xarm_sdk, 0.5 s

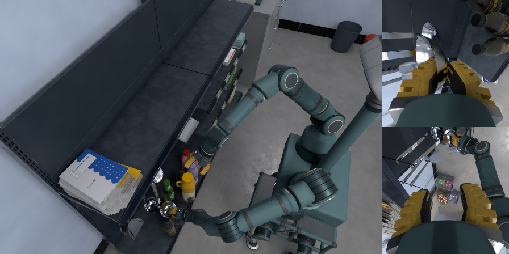R 528 270 1029, 32 37 -87, -90 -17 -41, 47. L 633 355 575, 82 1 -57, -57 -1 -82, 2. Camera 311 744 1974, 27 -56 -79, -91 -41 -2
right.set_servo_cartesian([528.4, 269.9, 1029.5, -154.9, 16.4, -72.1])
right.set_gripper_position(456)
left.set_servo_cartesian([633.2, 354.7, 574.8, -124.9, -0.2, -88.9])
left.set_gripper_position(23)

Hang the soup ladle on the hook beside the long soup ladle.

right.set_servo_cartesian([528.4, 269.8, 1029.4, -154.9, 16.4, -72.0])
right.set_gripper_position(439)
left.set_servo_cartesian([674.5, 354.0, 565.1, -120.4, 0.1, -89.0])
left.set_gripper_position(0)
